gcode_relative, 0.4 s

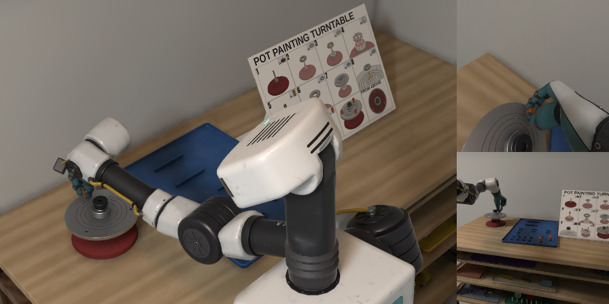R 759 -128 834, 1 0 -100, 100 -9 1, 4, tips 14 37 124, 24 54 125, 6 57 125, -10 43 56, -22 42 51. Base. Camera -356 542 1930, 56 -56 -62, -71 -71 0

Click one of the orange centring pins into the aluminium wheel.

G91 G1 X0.0 Y0.3 Z-8.8 A0.0 B0.3 C0.0 S0.0
